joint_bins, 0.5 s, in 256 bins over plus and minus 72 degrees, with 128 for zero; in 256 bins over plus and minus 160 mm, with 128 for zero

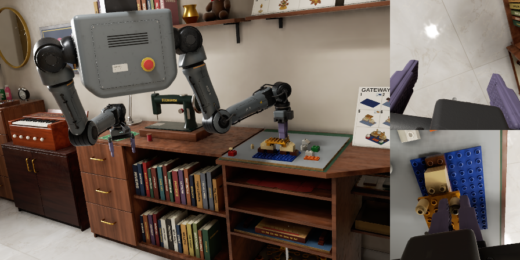R joints -5 10 77 97 24 -108 44, 72 -683 877, 0 0 -100, -59 81 0, 14. L joints 15 -9 -29 79 -5 -97 35, 463 -11 829, 0 0 -100, 0 -100 0, 94. Torso joints 496. Base. Camera -1371 257 1367, 91 -33 -25, -36 -93 -9

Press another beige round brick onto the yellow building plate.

128 128 127 127 130 129 127 1 128 128 128 128 128 128 128 255 128 128 128 128
